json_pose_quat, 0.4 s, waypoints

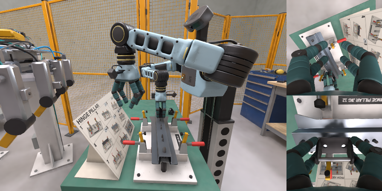R 300 60 155, 0 0 -100, 17 98 0, 63, tips 18 -39 130, 19 40 131, -19 40 131, -19 -39 131. L 484 323 327, 0 -1 -100, 86 -52 0, 26, tips 19 22 131, 19 -21 131, -19 -21 131, -19 21 131. Base. Camera 479 774 487, -10 -95 -29, -99 12 -2
{"right": {"position": [0.300, 0.060, 0.155], "rotation": [0.001, -0.087, -0.996, -0.001], "gripper": 0.063, "thumb": [0.018, -0.039, 0.130], "index": [0.019, 0.040, 0.131], "middle": [-0.019, 0.040, 0.131], "ring": [-0.019, -0.039, 0.131]}, "left": {"position": [0.484, 0.323, 0.327], "rotation": [0.003, 0.871, 0.491, -0.001], "gripper": 0.026, "thumb": [0.019, 0.022, 0.131], "index": [0.019, -0.021, 0.131], "middle": [-0.019, -0.021, 0.131], "ring": [-0.019, 0.021, 0.131]}, "base": [0.000, 0.000, 0.000]}

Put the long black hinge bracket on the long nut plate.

{"right": {"position": [0.300, 0.061, 0.154], "rotation": [0.000, -0.083, -0.997, -0.004], "gripper": 0.048, "thumb": [0.018, -0.003, 0.120], "index": [0.019, -0.012, 0.110], "middle": [-0.019, -0.012, 0.109], "ring": [-0.019, 0.011, 0.110]}, "left": {"gripper": 0.027}}
